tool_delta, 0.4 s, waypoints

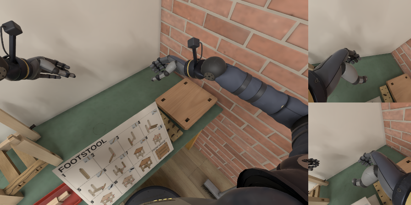R -1 387 434, -87 49 -10, -6 8 99, 59, tips 15 10 124, 21 84 125, 4 83 125, -12 84 122, -27 83 111. L -319 364 411, 63 70 34, 64 -21 -74, 58, tips 15 -10 124, 21 -84 126, 4 -83 126, -13 -84 122, -27 -86 109. Base. Head -14 54. Camera 752, 0 80 59, 100 0 0

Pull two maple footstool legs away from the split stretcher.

R501500502500500500501t500500500i500500500m500500500l499504499 L499500499500500500501t500500500i500499500r500500500l500500500 B509501631
